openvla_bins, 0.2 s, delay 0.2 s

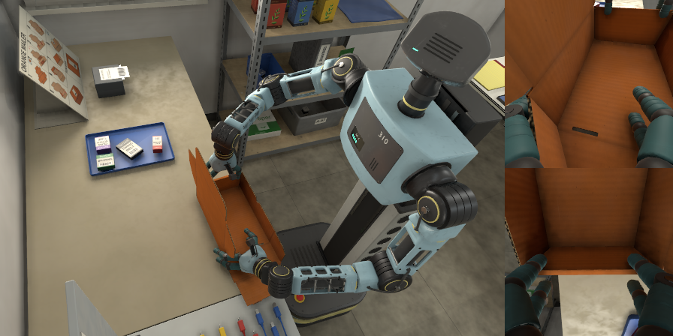R -110 31 1188, -15 57 81, -89 27 -35, 95, tips 19 -57 131, 19 54 131, -19 58 131, -19 -57 131. L -59 247 1094, -61 -27 74, 77 -42 48, 104, tips 19 60 131, 19 -60 131, -19 -60 131, -19 60 131. Base. Camera 1794, 13 -61 -78

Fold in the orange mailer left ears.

126 135 137 128 128 128 171 128 127 127 128 131 127 128 131 127 128 126 127 128 128 128 128 128 128 238 128 128 128 128 128 128 128 128 128 128 128 128 128 128 128
